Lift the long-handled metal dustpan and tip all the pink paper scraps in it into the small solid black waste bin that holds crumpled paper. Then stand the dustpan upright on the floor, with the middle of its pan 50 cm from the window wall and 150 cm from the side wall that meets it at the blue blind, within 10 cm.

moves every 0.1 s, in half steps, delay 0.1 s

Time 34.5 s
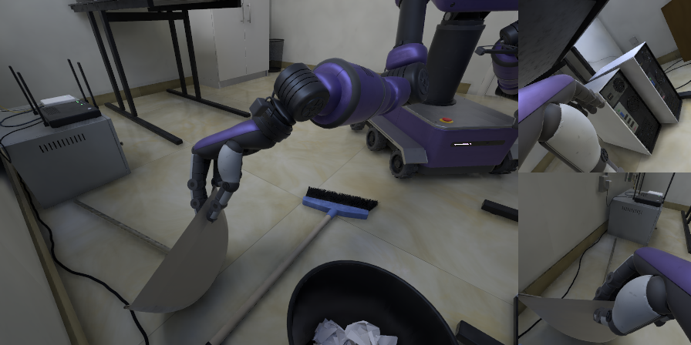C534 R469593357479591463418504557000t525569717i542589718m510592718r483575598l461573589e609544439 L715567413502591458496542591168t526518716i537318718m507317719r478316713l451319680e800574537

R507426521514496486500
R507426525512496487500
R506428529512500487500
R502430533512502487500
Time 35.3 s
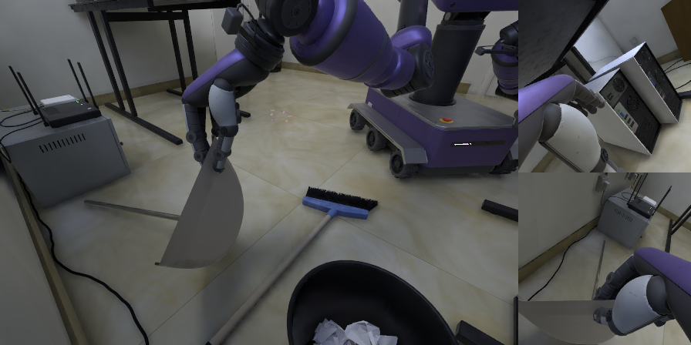C534 R473568369496597478419510557000t525569717i541588718m510593719r482575598l461573589e602533429 L715567413502591458496542591168t526518716i537318718m507317719r478316713l451319680e800574537

R496434542510506489500e471460476
R496438544508508489500t508532487m499482490
R496440546506510489500
R498440548505510493500
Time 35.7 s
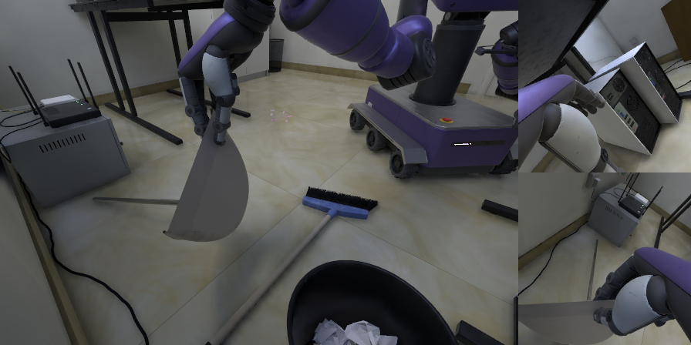C534 R474554379504598483422514562000t524569717i541587718m510595719r482575598l461573589e596525424 L715567413502591458496542591168t526518716i537318718m507317719r478316713l451319680e800574537

R497442550503510494500e492470481
R499444554501512496500e513456463
R499446554501514496500e522446455
R501446557500514498500e517450462
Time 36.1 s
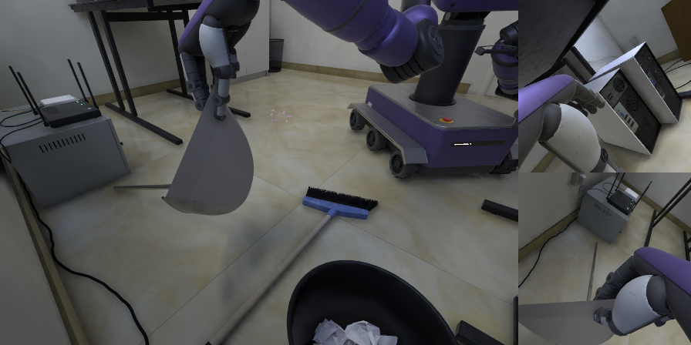C534 R474544388506598481426517565000t524569717i541587718m510594719r482575598l461573589e596520420 L715567413502591458496542591168t526518716i537318718m507317719r478316713l451319680e800574537

R502450557502514498500t509532488i496487495m500480489e517454466
R502454561504516499500e514456470
R504458561504518499500e514454470
R503466565504518499500e509468481
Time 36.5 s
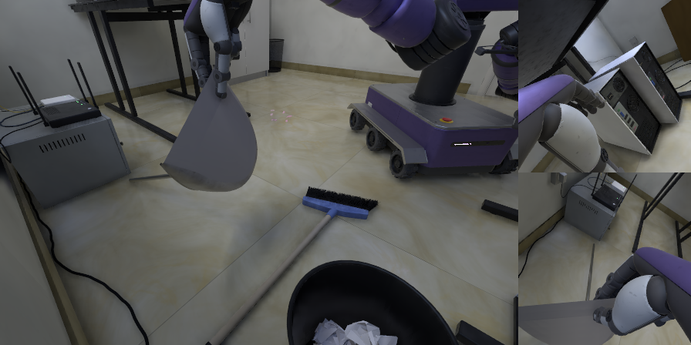C534 R474534402506597478434520572000t526569717i541588719m513594719r482575598l461573589e601507411 L715567413502591458496542591168t526518716i537318718m507317719r478316713l451319680e801574537

R504472563504516499500e501490494
R502484559506516499500e496506503
R503492551506514499500
R503496539504512499500
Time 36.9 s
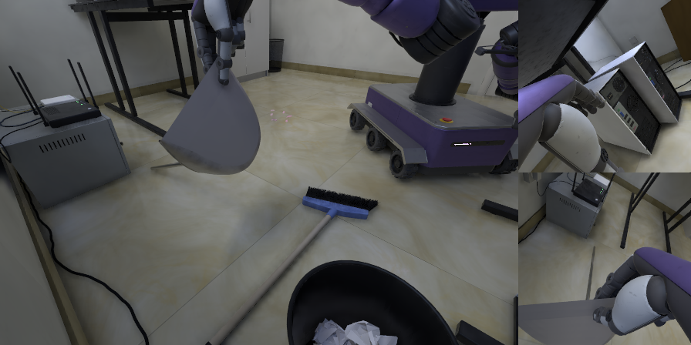C534 R475531412504597478441520578000t526569717i541588719m513594719r482575598l461573589e601505410 L715568413502591458496542591168t526518716i537318718m507317719r478316713l451319680e800574537

R500496528
R500496516504504501500
hold
Rt509531488m496480488
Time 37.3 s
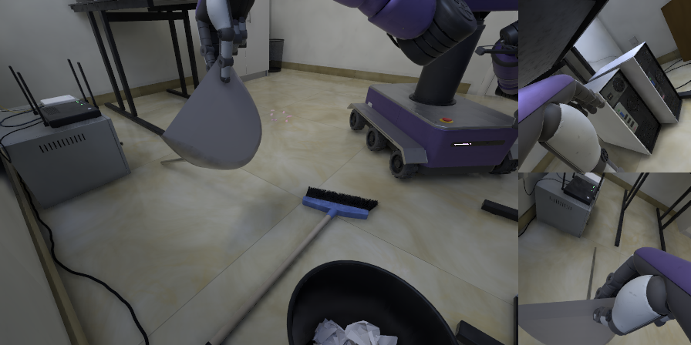C534 R476531417503598478444520580000t526569717i541588719m513594719r482575598l461573589e600506411 L715567413502591458496542591168t526518716i537318718m507317719r478316713l451319680e800574537

R498496502502502498500
hold
hold
R506504497
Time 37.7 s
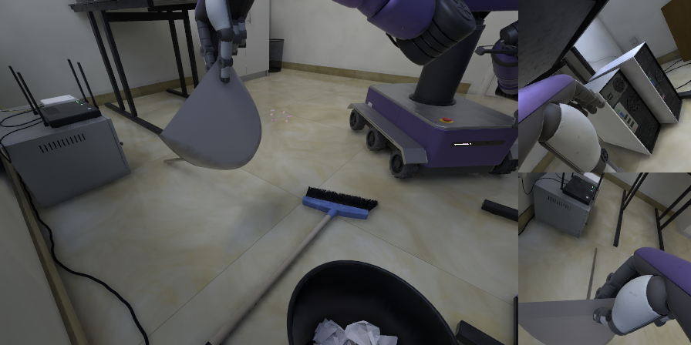C534 R475531417504598479444519581000t526569717i541588719m509594719r482575598l461573589e600506411 L715567413502591458496542591168t526518716i537318718m507317719r478316713l451319680e800574537

R512512489502500502500
R518524484
R521532479504498503500
R526540475504496503500
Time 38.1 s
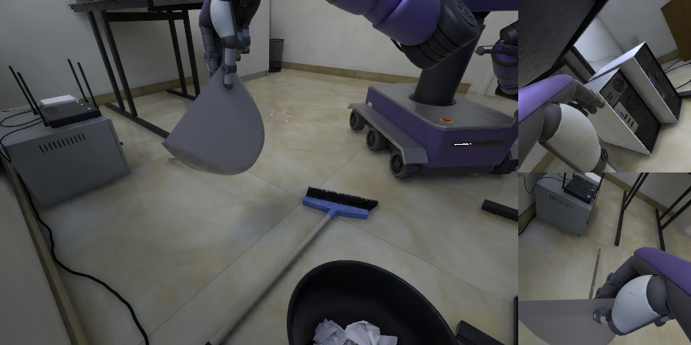C534 R478537414502598480443518580000t526569717i541588719m509593718r482575598l461573589e605510411 L715567413502591458496542591168t526518716i537318718m507317719r478316713l451319680e800574537

R530548470504496503500
R530556470504496503500
R531558468504496503500
R531562468504496503500
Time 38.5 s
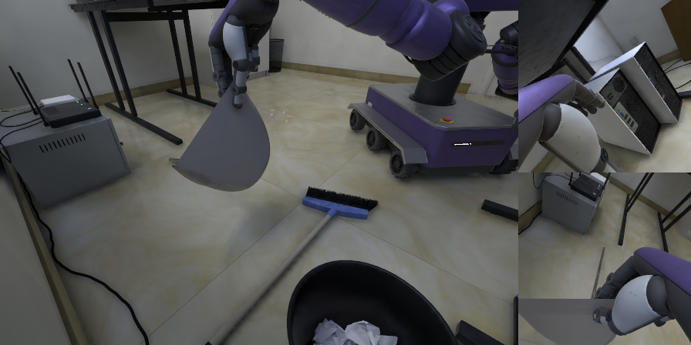C534 R485549407500598483440514579000t526569717i541588719m509593718r482575598l461573589e616518414 L715567413502591458496542591168t526518716i537318718m507317719r478316713l451319680e800574537

R529560467504496503500
R528562469504494503500
R526562471504494501500
R526562471504496503500i495484493
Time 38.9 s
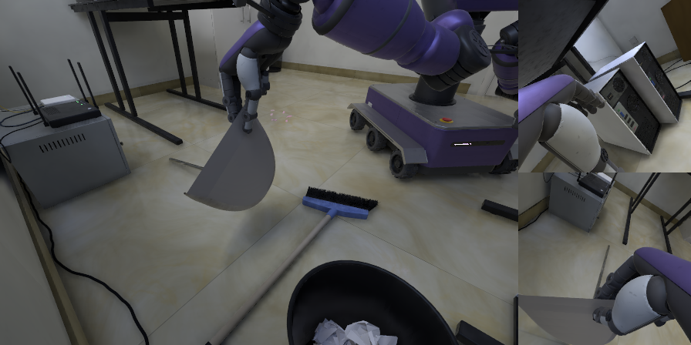C534 R490563400499599486436510576000t526569717i541589719m509592717r482575598l461573589e624525418 L715567413502591458496542591168t526518716i537318718m507317719r478316713l451319680e800574537

R524564473504496503500
R524564473502494502500
R522566475502494500500e518538533
R522566475502494502500e506548543
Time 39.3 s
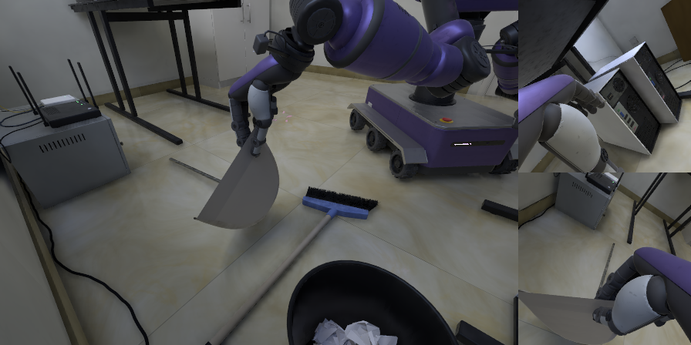C534 R495578394497599489433507574000t526569717i540589719m509591717r482575598l461573589e630532423 L715567413502591458496542591168t526518716i537318718m507317719r478316713l451319680e800574537

R519566476504496503500e502546543
R517560478502496500500e492546543
R513554482502494500500e488538541
R510546487
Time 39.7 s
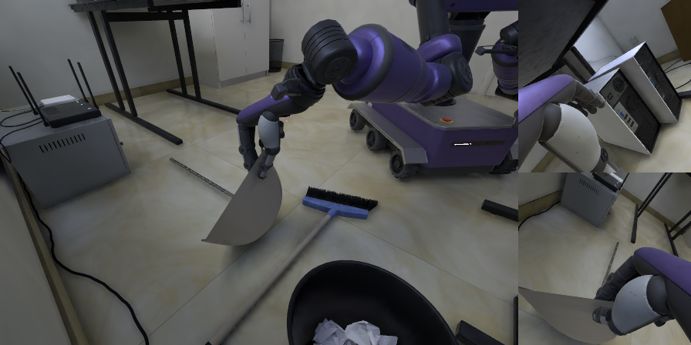C534 R499591390495600492431502573000t527569717i540589719m509591717r482575598l461573589e630539430 L715567413502591458497542591168t526518716i537318718m507317719r478316713l451319680e800574537

R508534489498496498500
R505522493
R504518497498498500500t505524491i497487494m500488493
Rt502508497i499496498m500496498
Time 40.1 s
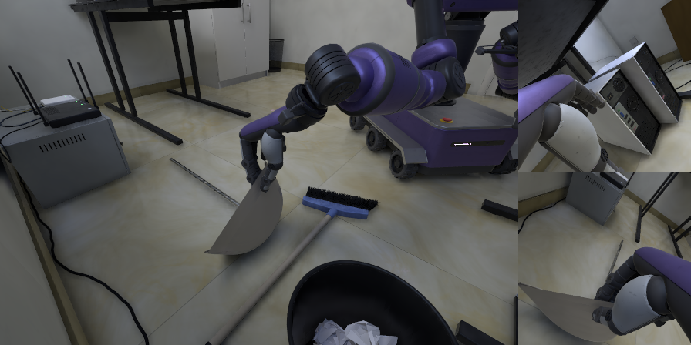C534 R500599388495600493430502571000t527569717i540590719m509590716r482575598l461573589e630543435 L715567413502591458496542591168t526518716i537318718m507317719r478316713l451319680e801574537

R502506500t500499500i500501500m500501500l500500501
Rt500498500i500502500m500503500l500500501
Rt500497500i500503500m500504500l501500500
Rt500497500i500504500m500504500l501500500
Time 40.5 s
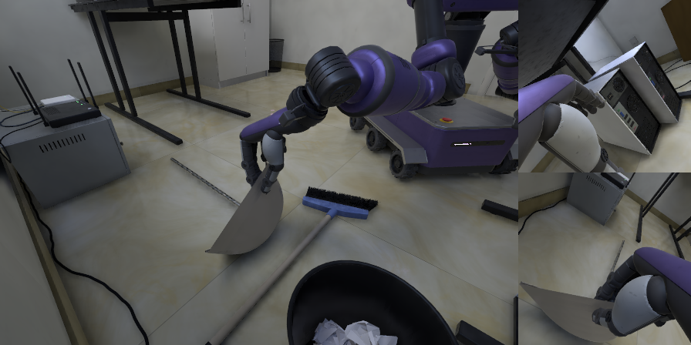C534 R500600388495600492429502571000t527566717i540592719m509593716r482575598l461573590e631543435 L715568413502591458496542591168t526518716i537318718m507317719r478316713l451319680e801574537

Rt500488500i500518501m501514502r500497508l502497506
Ri501516500r500498506l501499506
Rt500493500m502511502r500497512l501498506
Rr500499507
